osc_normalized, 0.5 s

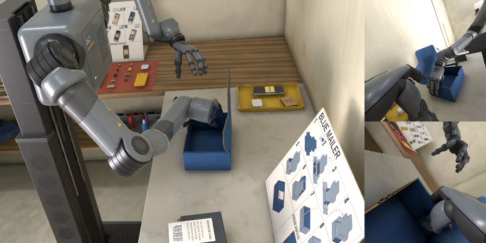R 460 138 837, 28 29 -91, -13 95 27, 4, tips 15 38 123, 25 59 124, 6 58 124, -14 59 120. L 363 276 971, 9 -49 -87, -70 58 -40, 96, tips 17 13 121, 29 -103 124, 6 -107 125, -18 -107 121. Base. Camera 532 -1117 1686, -13 82 -55, 99 9 -10

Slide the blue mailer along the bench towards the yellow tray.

[0.000, 0.000, 0.000, 0.000, 0.000, 0.000, 1.00, -0.004, -0.017, 0.009, 0.003, 0.011, 0.007, 0.000, 0.000, 0.000, 0.000, 0.000, 0.000, 0.000, 0.000, 0.000, 0.000, 0.000, 0.000, -1.00, 0.000, 0.000, 0.000, 0.000, 0.000, 0.000, 0.000, 0.000, 0.000, 0.000, 0.000, 0.000, 0.035, 0.000, 0.001]
